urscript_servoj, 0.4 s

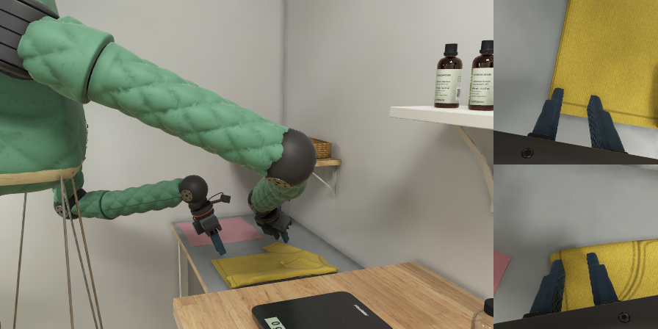R joints 66 14 -107 85 -152 42 -110, 779 186 839, 49 39 -78, 56 -83 -6, 27. L joints 0 26 -35 123 9 -87 43, 545 122 850, 38 -5 -92, -1 -100 5, 29. Torso joints 892. Base. Camera 208 -1131 1360, 32 93 -18, 95 -32 0
servoj([1.1510, 0.2407, -1.8649, 1.4852, -2.6505, 0.7414, -1.9176]) # right
rq_move(193) # right
servoj([-0.0028, 0.4625, -0.6159, 2.1404, 0.1500, -1.5154, 0.7545]) # left
rq_move(187) # left
set_torso([0.892])
set_base([0.000, 0.000, 0.0000])

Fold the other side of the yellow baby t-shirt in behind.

servoj([1.1668, 0.1958, -1.8895, 1.4459, -2.6431, 0.7365, -1.9638]) # right
rq_move(197) # right
servoj([-0.0124, 0.4807, -0.6282, 2.1334, 0.0882, -1.4858, 0.7533]) # left
rq_move(188) # left
set_base([0.000, 0.000, 0.0002])
